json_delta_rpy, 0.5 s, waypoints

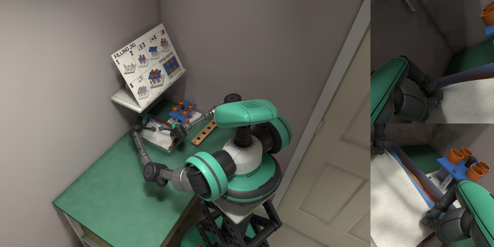R 540 18 65, 26 7 -96, 75 -64 16, 0, tips 11 50 119, 21 41 122, 6 64 122, -10 43 56, -22 42 51. L 728 78 68, 35 -41 -84, -64 56 -53, 0, tips 14 -41 121, 23 -44 124, 6 -55 122, -10 -43 56, -22 -42 51. Base. Camera -397 657 1273, 56 -44 -70, -61 -79 1

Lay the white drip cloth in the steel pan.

{"right": {"position": {"x": 3.1, "y": -8.9, "z": -5.0}, "rotation": {"roll": 0.0, "pitch": 0.1, "yaw": 0.0}, "thumb": {"thumb_x": 6.7, "thumb_y": 13.0, "thumb_z": -6.5}, "index": {"index_x": -1.7, "index_y": -8.0, "index_z": -4.0}, "middle": {"middle_x": -0.1, "middle_y": -5.4, "middle_z": -2.2}, "ring": {"ring_x": -0.5, "ring_y": -0.4, "ring_z": 0.5}, "little": {"little_x": 0.5, "little_y": -0.2, "little_z": 0.5}}, "left": {"position": {"x": 3.7, "y": -8.9, "z": -5.3}, "rotation": {"roll": 0.0, "pitch": -0.1, "yaw": 0.1}, "thumb": {"thumb_x": 4.6, "thumb_y": -17.2, "thumb_z": -7.8}, "index": {"index_x": -4.3, "index_y": 11.8, "index_z": -5.8}, "middle": {"middle_x": -0.5, "middle_y": 4.9, "middle_z": -1.9}, "ring": {"ring_x": -0.1, "ring_y": -0.2, "ring_z": -0.1}, "little": {"little_x": 0.3, "little_y": 0.0, "little_z": 0.0}}}
